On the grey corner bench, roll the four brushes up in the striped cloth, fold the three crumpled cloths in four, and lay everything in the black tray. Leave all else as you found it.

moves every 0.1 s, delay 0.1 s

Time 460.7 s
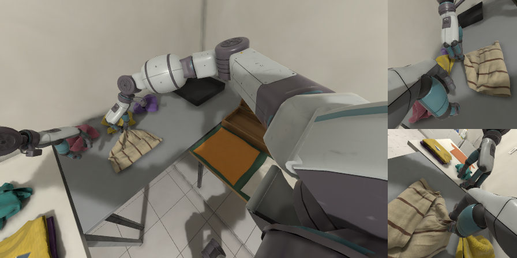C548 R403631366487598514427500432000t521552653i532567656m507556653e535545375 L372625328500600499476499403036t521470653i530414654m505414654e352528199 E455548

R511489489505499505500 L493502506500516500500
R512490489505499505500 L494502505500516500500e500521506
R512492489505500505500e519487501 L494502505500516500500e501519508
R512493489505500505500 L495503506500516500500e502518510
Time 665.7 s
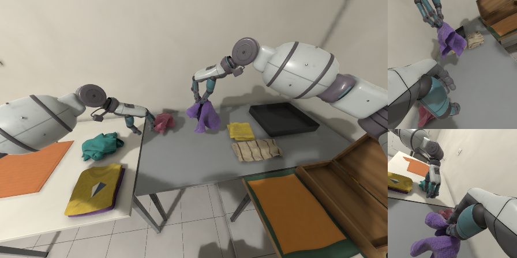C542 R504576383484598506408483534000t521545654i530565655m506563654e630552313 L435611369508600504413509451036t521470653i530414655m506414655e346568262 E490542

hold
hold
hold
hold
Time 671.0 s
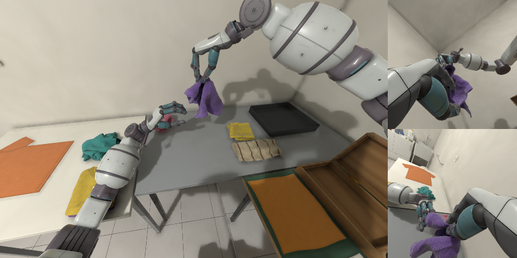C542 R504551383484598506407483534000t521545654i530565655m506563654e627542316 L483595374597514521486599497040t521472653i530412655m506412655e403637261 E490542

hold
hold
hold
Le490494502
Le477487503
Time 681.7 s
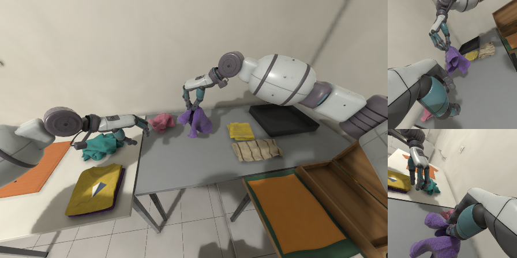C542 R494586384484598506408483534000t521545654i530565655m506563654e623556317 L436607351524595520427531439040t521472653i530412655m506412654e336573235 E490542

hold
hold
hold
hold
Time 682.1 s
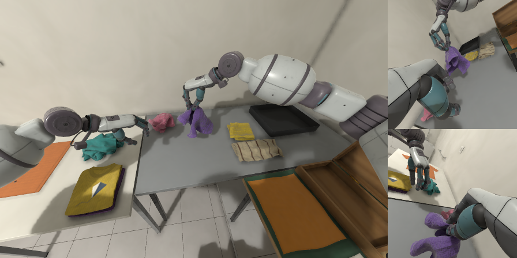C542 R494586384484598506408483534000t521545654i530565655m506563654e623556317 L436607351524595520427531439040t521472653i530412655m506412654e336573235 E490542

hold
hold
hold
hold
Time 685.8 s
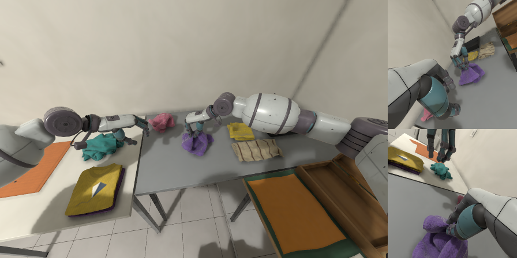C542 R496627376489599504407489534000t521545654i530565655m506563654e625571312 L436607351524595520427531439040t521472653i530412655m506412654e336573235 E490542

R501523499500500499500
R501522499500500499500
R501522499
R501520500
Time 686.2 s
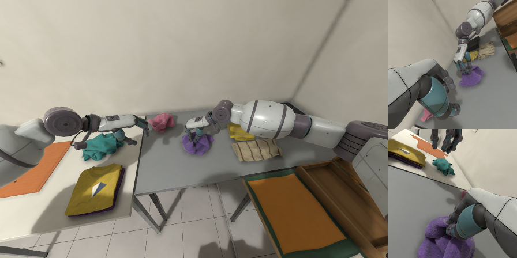C542 R496636375491600503407490535000t521545654i530564655m506563654e625574312 L436607351524595520427531439040t521472653i530412655m506412654e336573235 E490542

R501517500500500499500
R500512500
R500509500
R500506500
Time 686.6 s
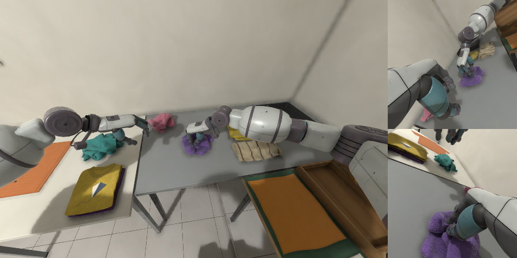C542 R497644375492600503407491535000t521545654i530564655m506563654e624577311 L436607351524595520427531439040t521472653i530412655m506412654e336573235 E490542

hold
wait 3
R500500500t504536485i498478490m501492495
Rt502516494i499500499m500506499
Rt500491498i499516499m500521501
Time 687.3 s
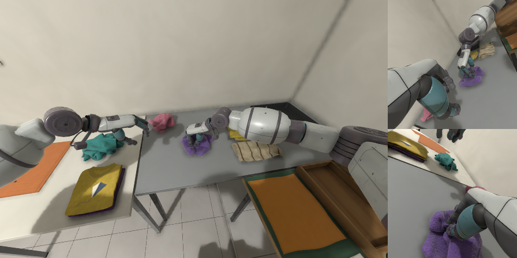C542 R497645375492600503407491535000t522545654i531564655m506562654e623577311 L436607351524595520427531439040t521472653i530412655m506412654e336573235 E490542

Rt500481499i499521500m500517500
Rt500477500i500522499m500519500
Rt500488500i500511499m500510500
Rt500497500i500503499
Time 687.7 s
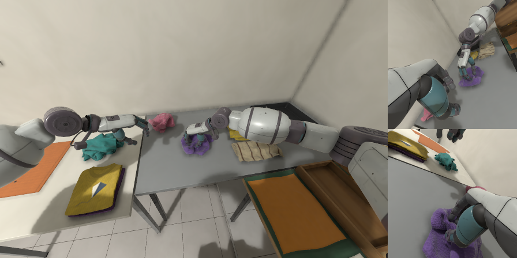C542 R497645375492600503407491535039t521528653i530588655m506586654e623577311 L436607351524595520427531439040t521472653i530412655m506412654e336573235 E490542

Ri500499500
hold
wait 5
R500496500
R500489500499500500500
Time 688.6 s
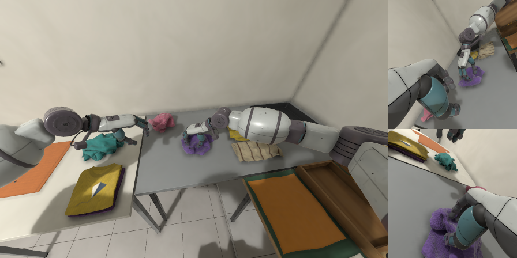C542 R497645375492600503407491535041t522527653i530588655m506589654e623577311 L436607351524595520427531439040t521472653i530412655m506412654e336573235 E490542

R501481501e502489502
R502474501e503486502
R502473502500499500500e503487502
R502479502500497500500
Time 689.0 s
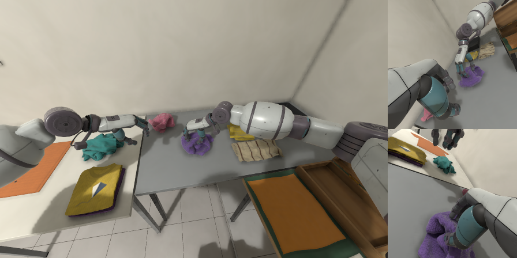C542 R497636376492600503407491535041t522527653i530588655m506589654e624574312 L436607351524595520427531439040t521472653i530412655m506412654e336573235 E490542

R505484505500495499500
R509486508499494499500
R514488510499493499500
R519490513499492498500
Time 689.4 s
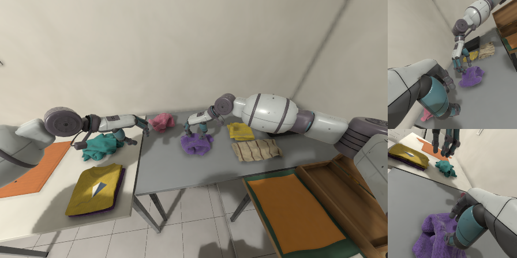C542 R500629378493600502404492528041t522527653i530588655m506589654e625570313 L436607351524595520427531439040t521472653i530412655m506412654e336573235 E490542

R523491515500492498500
R526493518500492498500
R527495519499493498500e502495500
R526497518499494499500e501495501
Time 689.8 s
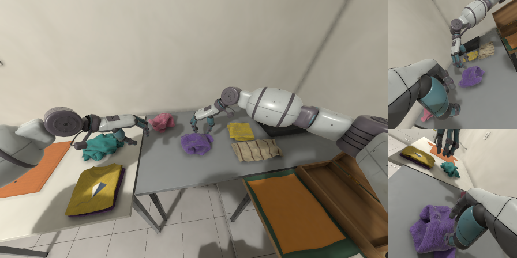C542 R510626385495600501401495516041t522527653i530588655m506589654e626569313 L436607351524595520427531439040t521472653i530412655m506412654e336573235 E490542

R522498515500495499500
R517500511500496499500
R510500507
R504500503
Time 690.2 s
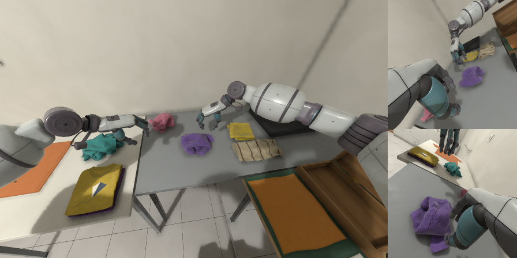C542 R519625391496600500401496509041t522527653i530588655m506589654e626568313 L436607351524595520427531439040t521472653i530412655m506412654e336573235 E490542

R501500501
hold
hold
R501501500500503500500
R503501501500507500500
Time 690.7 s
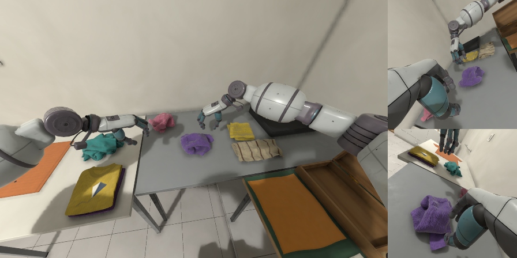C542 R519625391496600500400496509041t522527653i530588655m506589654e626568313 L436607351524595520427531439040t521472653i530412655m506412654e336573235 E490542

R505502501500511500500
R506503502500514500500
R506505502500515500500
R505506502500516500500
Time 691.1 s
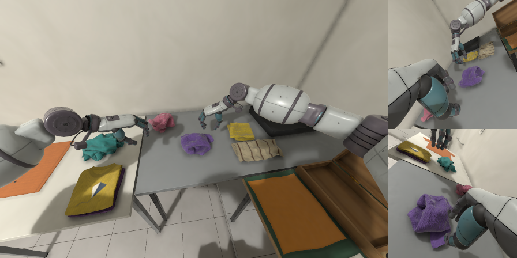C542 R522626392497600500404497527041t522527653i530588655m506589654e630567309 L436607351524595520427531439040t521472653i530412655m506412654e336573235 E490542

R504507501500516500500e509495493
R504508502501516500500e508494494
R504508502501515500500
R503510500500515500500
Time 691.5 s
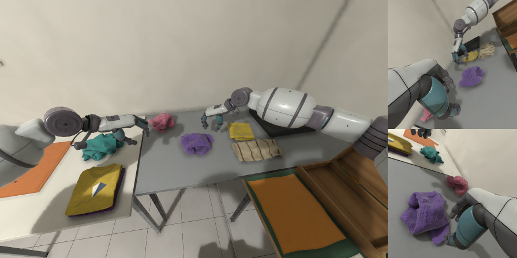C542 R523629393497600501411497546041t522527653i530588655m506589654e633565307 L436607351524595520427531439040t521472653i530412655m506412654e336573235 E490542

R503510501500516500500
R502510501501516499500
R501511500501516499500
R500511500500515500500
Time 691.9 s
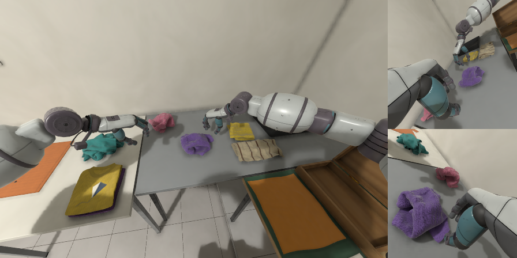C542 R524633393498600502424497565041t522527653i530588655m506589654e634566305 L436607351524595520427531439040t521472653i530412655m506412654e336573235 E490542

R500512500500515500500
R499513500501516500500
R499515500501516500500
R499517500500515500500e495510502
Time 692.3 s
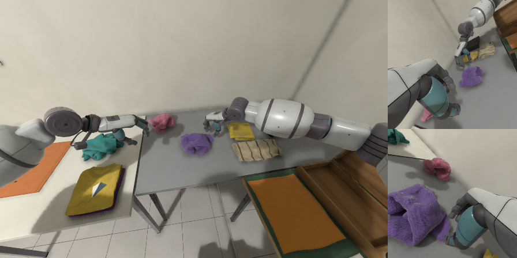C542 R524638393498600503441497581041t522527653i530588655m506589654e634570305 L436607351524595520427531439040t521472653i530412655m506412654e336573235 E490542

R499518499500509500500e495508502
R499517499
R499515500
R499512500500500499500
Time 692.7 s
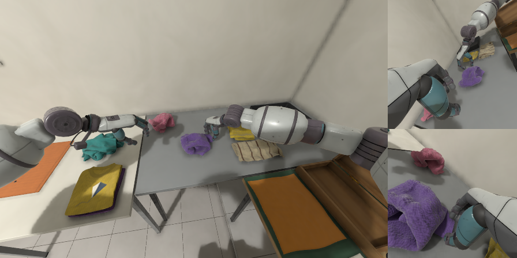C542 R524645393498600503453497588041t522527653i530588655m506589654e632574305 L436607351524595520427531439040t521472653i530412655m506412654e336573235 E490542

R500506500
hold
hold
hold
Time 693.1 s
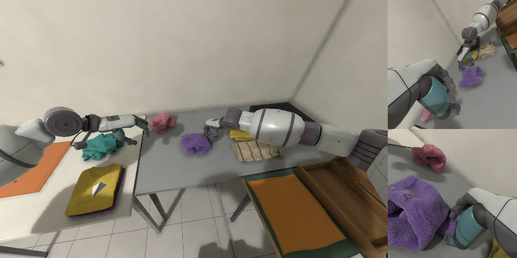C542 R524648393499600503453497588041t522527653i530588655m506589654e632575305 L436607351524595520427531439040t521472653i530412655m506412654e336573235 E490542

R500501500
R500502500
R500503500
R500503500
R500503500
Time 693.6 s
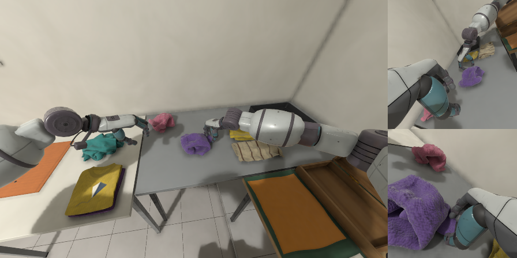C542 R524649393499600503453497588041t522527653i530588655m506589654e631575305 L436607351524595520427531439040t521472653i530412655m506412654e336573235 E490542

R500503500
R500503500
hold
hold
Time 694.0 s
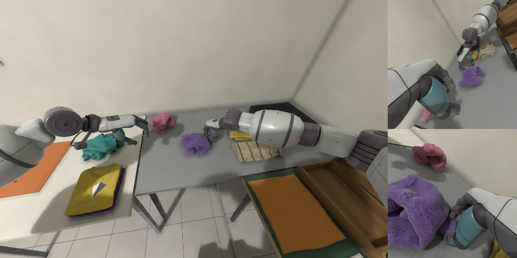C542 R524650393499600503453497588041t522527653i530588654m506589654e631576305 L436607351524595520427531439040t521472653i530412655m506412654e336573235 E490542

Rt500503500i500497500m500497500
Rt500505500i500495500m500496500
R500503500m500496500
Rt500504500i500495500m500496500
Rt500503500i500495500m500496500
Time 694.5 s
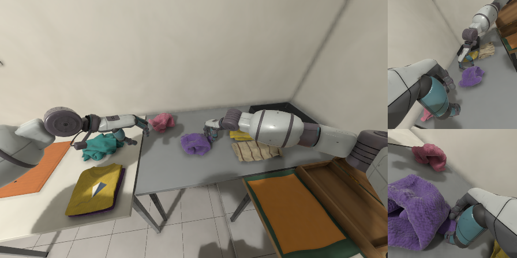C542 R524650393499600503453497588032t522532653i530585655m506584654e631576305 L436607351524595520427531439040t521472653i530412655m506412654e336573235 E490542

Rt500503500i500495500m500496500
Rt499504500i500494500m500496500
Ri500494500m500496500
Rt500504500i500494499m500496500
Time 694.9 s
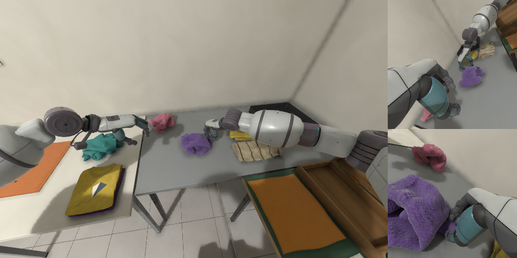C542 R524650393499600503453496588023t521536653i530580655m506579654e631576305 L436607351524595520427531439040t521472653i530412655m506412654e336573235 E490542

Rt500504500i500494499m500496500
Rt500504500i500494500m500496500
Rt500504500m500496500
Rt500504500i500495500m500496500
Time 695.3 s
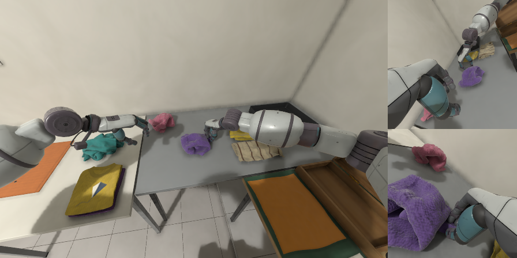C542 R524650393499600503453497588013t521540653i530573655m506574654e631576305 L436607351524595520427531439040t521472653i530412655m506412654e336573235 E490542

Rt500504500i500494500m500496500
Rt500504500i500494500m500496500
Rt500504500i500494499m500496500
Rt500505500i500493499m500496500
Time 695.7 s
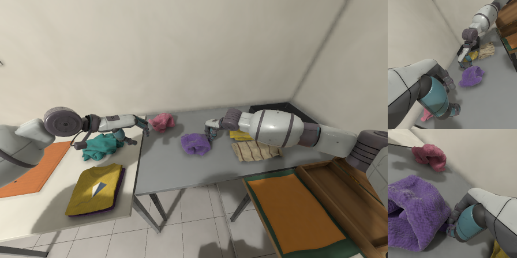C542 R524650393499600503453497588003t522545653i530568655m506569654e631576305 L436607351524595520427531439040t521472653i530412655m506412654e336573235 E490542

Rt500505500i500498499m500496500
Rt500502499m500495500
R501503499m500494500
Rt500504499i500497499m500499499
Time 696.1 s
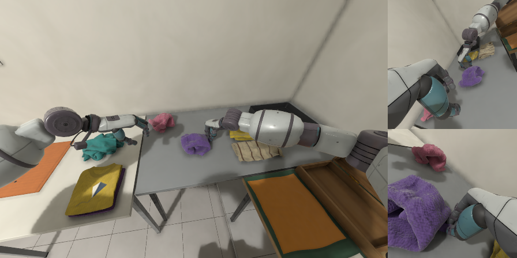C542 R524650393499600503453497588001t521545654i530568655m506565655e631576305 L436607351524595520427531439040t521472653i530412655m506412654e336573235 E490542

R501503500t501518495i500490497m500497497
Rt503530489i499482493m500493495
Rt504538483i498476488m501488493
Ri498476489
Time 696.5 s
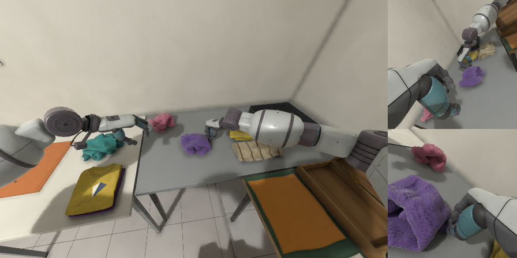C542 R524650393499600503453497588000t522547654i531566655m506565654e631576305 L436607351524595520427531439040t521472653i530412655m506412654e336573235 E490542

hold
hold
R500504499
hold
R500503500
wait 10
R501497500500500500500
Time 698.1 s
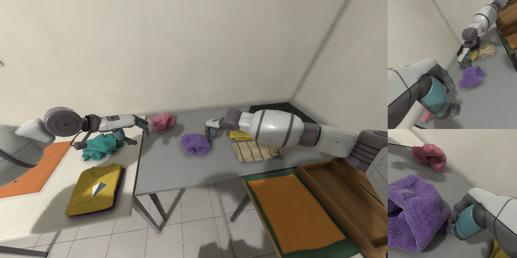C542 R524650393499600503453497588000t522548653i532565655m507564654e631576305 L436607351524595520427531439040t521472653i530412655m506412654e336573235 E490542

R502490500
R503481500500499500500
R503474500501498501500
R502471500
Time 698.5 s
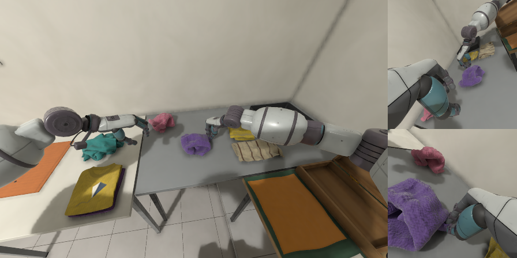C542 R525644393499600503452497588000t522548653i532565655m507564654e633574304 L436607351524595520427531439040t521472653i530412655m506412654e336573235 E490542

R501472500
R501473500500498500500e504486501
R501473500e505485500
R500472500501497501500
